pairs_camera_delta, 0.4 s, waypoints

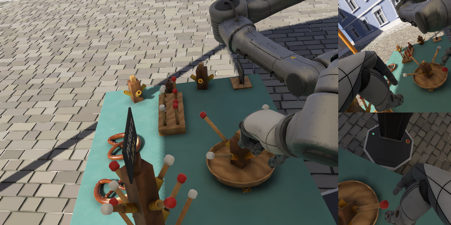R 323 71 889, -55 57 62, 82 50 27, 24, tips 14 23 134, 16 79 136, 7 48 79, -11 43 71. L 185 79 664, 12 63 77, 53 61 -59, 12, tips 15 -31 134, 16 -71 136, 7 -47 80, -11 -44 71. Base. Camera 772, -13 -83 -54

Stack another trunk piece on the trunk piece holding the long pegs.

R: position x=-38 y=-96 z=+109 rotation rx=-13.9 ry=+23.0 rz=+2.4 grip=+16 thumb thumb_x=-2 thumb_y=-11 thumb_z=+0 index index_x=+0 index_y=+11 index_z=+0 middle middle_x=+0 middle_y=+0 middle_z=+1 ring ring_x=+0 ring_y=+0 ring_z=+0 | L: position x=+0 y=-1 z=+1 rotation rx=-0.1 ry=+0.0 rz=+0.0 grip=+1 thumb thumb_x=+0 thumb_y=+0 thumb_z=+0 index index_x=+0 index_y=+0 index_z=+0 middle middle_x=+0 middle_y=+0 middle_z=+0 ring ring_x=+0 ring_y=+0 ring_z=+0 | base forward=+0 left=+0 turn_left=+0.0
